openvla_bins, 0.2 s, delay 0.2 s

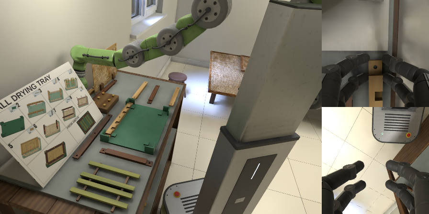R 459 -51 1114, -9 82 56, -93 13 -34, 33, tips 18 -25 147, 18 24 147, -18 24 147, -18 -24 147. L -436 -18 1077, -24 90 37, -95 -30 12, 17, tips 19 17 146, 18 -17 147, -18 -18 147, -18 19 148. Base. Camera 665, 10 -82 -56

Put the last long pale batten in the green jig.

128 128 128 128 128 128 67 128 128 128 128 128 128 128 128 128 128 128 128 128 128 128 128 128 128 60 128 128 128 128 128 128 128 127 128 128 129 128 128 128 128
